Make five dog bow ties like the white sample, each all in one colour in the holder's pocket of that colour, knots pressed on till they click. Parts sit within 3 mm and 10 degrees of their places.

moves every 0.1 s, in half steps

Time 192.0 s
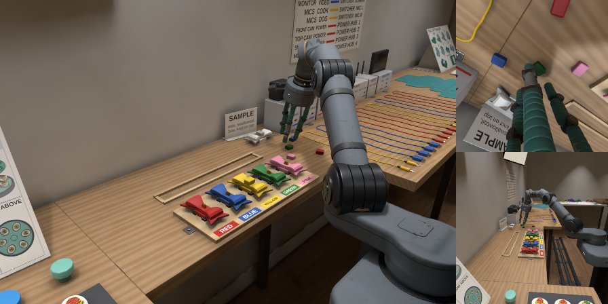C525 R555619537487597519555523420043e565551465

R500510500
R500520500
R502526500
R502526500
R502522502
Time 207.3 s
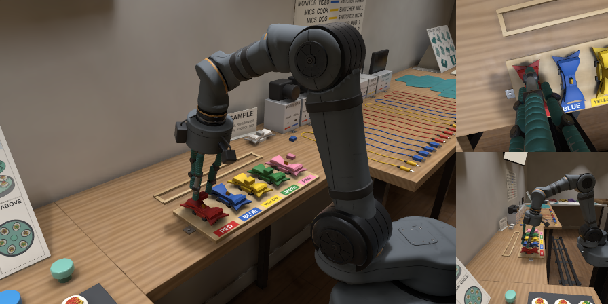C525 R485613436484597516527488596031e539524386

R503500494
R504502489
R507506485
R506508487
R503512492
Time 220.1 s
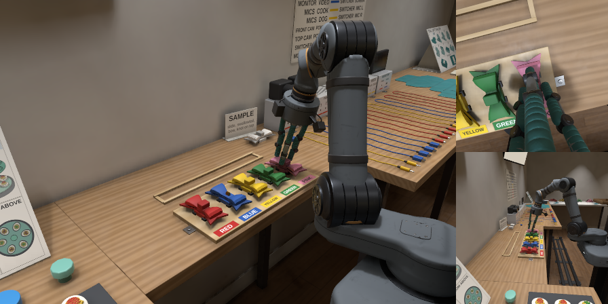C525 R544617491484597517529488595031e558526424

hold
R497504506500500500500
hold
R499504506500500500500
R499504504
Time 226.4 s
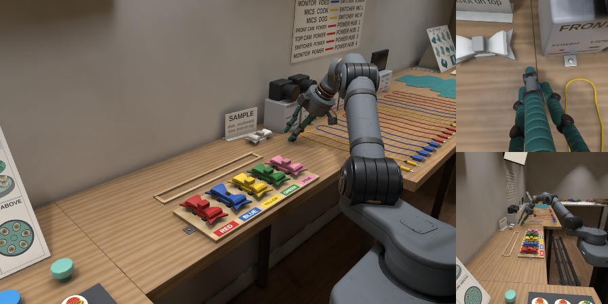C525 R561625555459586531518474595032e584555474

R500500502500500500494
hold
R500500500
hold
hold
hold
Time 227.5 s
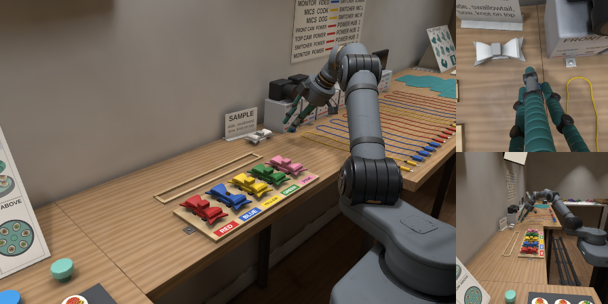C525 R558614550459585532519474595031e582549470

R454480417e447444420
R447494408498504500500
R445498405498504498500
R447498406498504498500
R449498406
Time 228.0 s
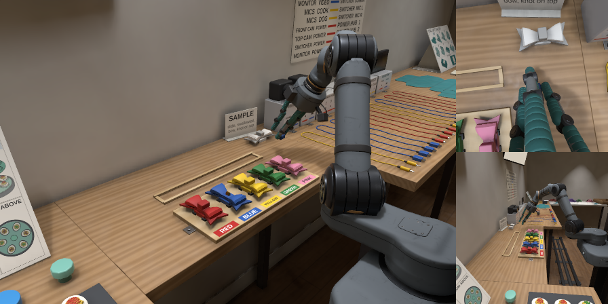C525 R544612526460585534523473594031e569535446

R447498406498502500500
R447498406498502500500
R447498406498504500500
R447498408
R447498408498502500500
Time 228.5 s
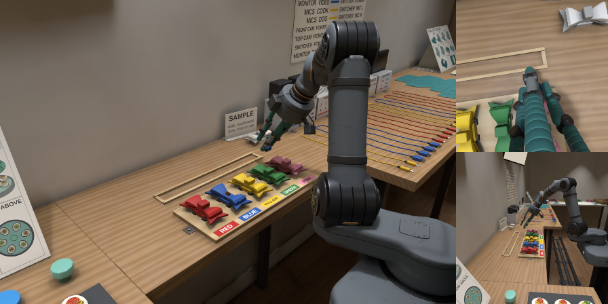C525 R530611500461585535525473593031e559526422

R449498408498502500500
R447498408498504500500
R447498406
R447498406498504500500
R447498408498504500500
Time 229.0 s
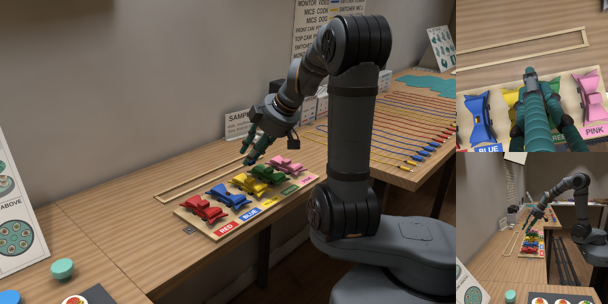C525 R516610475462585537529473592031e553522398

R447498408
R449502408498502500500
R452508415498504500500
R456512423
R465512443
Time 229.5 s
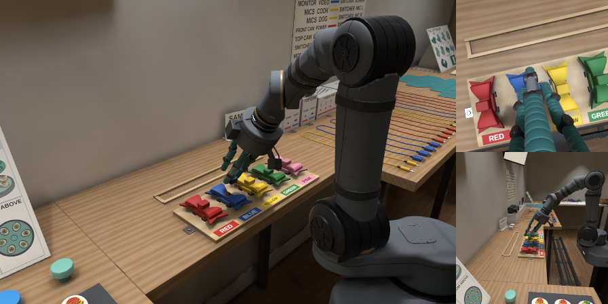C525 R503612452464585537531473591031e552521379

R478508464
R491504482
R499502496500502500500
R500500500
hold
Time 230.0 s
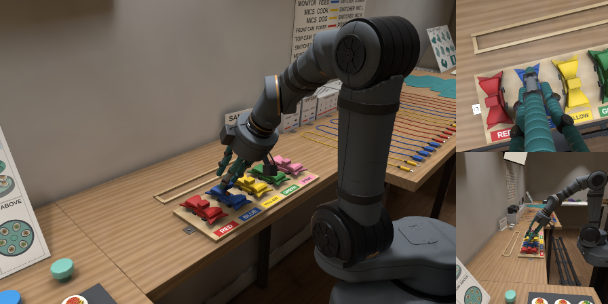C525 R501613449464585538532473591031e552521376

R500500500
hold
R501504492498498500500
R502508486498496500500
R502512490
R501514496
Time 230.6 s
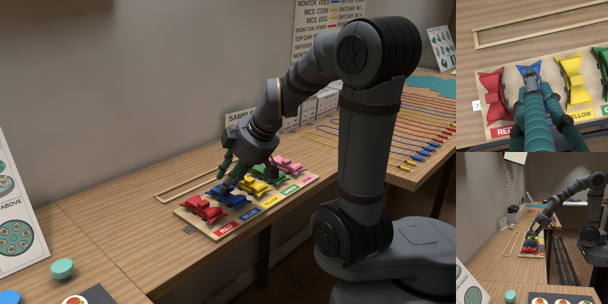C525 R502615447464586536530474592031e552521375

R500516500
R500516500
R500510500
hold
hold
R500510500498500500490
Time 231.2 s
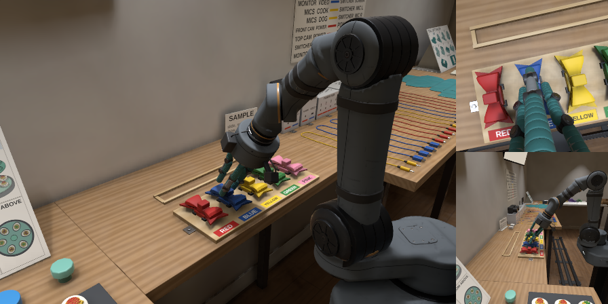C525 R502616447463586537530474592031e552521377

R498514500
R498522502
R496530501
R495532503
R495536503
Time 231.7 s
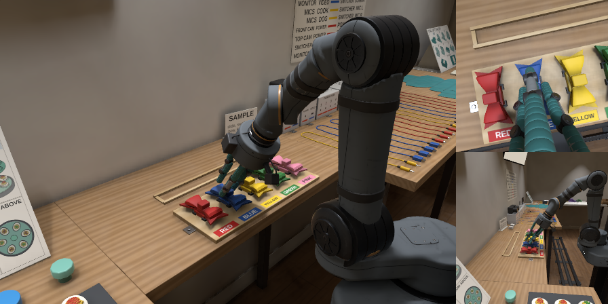C525 R502617447462585537530473591031e552521378

hold
R495532503
R496522501
R498512500496500497506
R500506500496500497500
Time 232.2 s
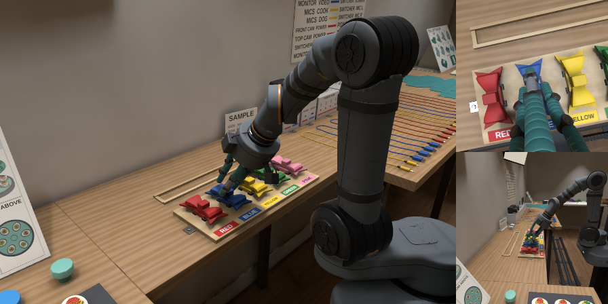C525 R502617447463585537530474592031e552521377

R500500498
R500496498
hold
R500496500
hold
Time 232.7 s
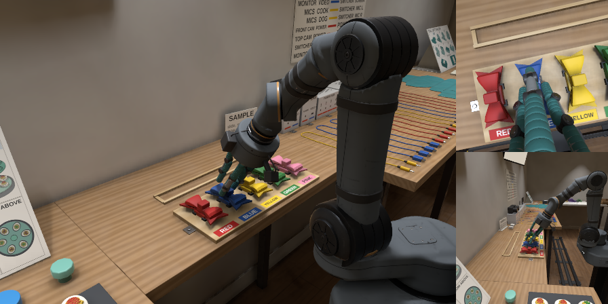C525 R501616447463586536530475592031e552521377

hold
hold
R500502500
R500506500500500500510
R500504500500500500509
hold
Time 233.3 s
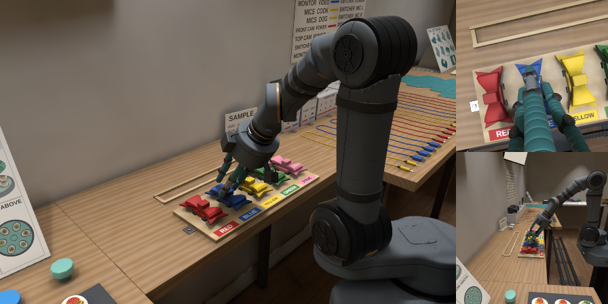C525 R501617447463586536530475592038e552521377

hold
R500498500
R500486500
R500466500500500500540
R502440498
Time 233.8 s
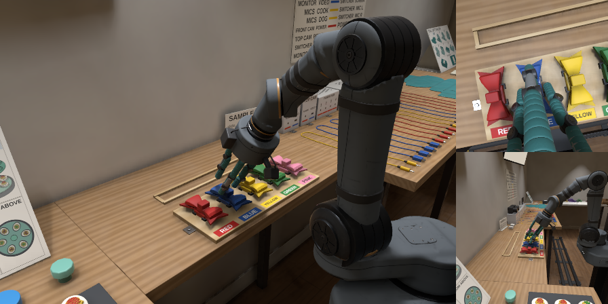C525 R501613447463586536530475592041e553521375

R505420497
R507410493e513500462
R508414491e504500464
R506434491e500500476
R503458494
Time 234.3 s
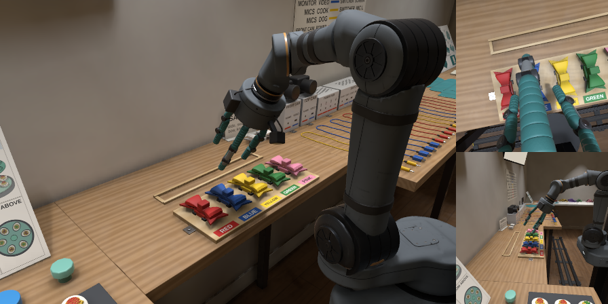C525 R503592445463586536530475592081e556521366

R502480500
hold
hold
hold
hold
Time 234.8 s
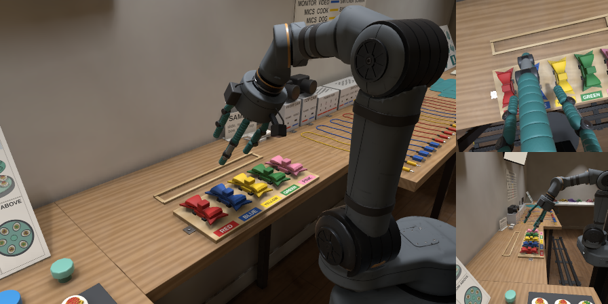C525 R503589445463586536530475592080e556521366

hold
hold
hold
hold
hold
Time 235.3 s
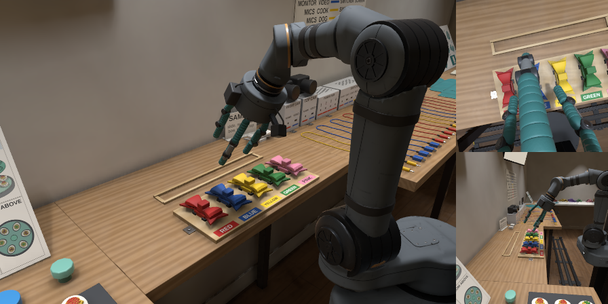C525 R503589445463586536530475592080e556521366

done
